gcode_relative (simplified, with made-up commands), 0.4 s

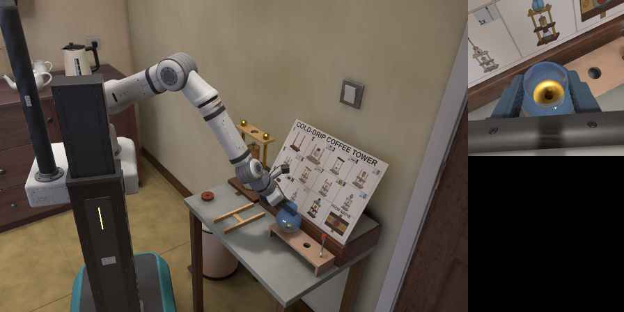R -314 -622 150, -3 -68 -73, -100 5 0, 50. Base. Camera -1246 -141 929, 83 -25 -49, -27 -96 3

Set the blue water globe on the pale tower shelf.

G91 G1 X22.8 Y3.4 Z68.6 A0.1 B0.0 C1.6 S44.8
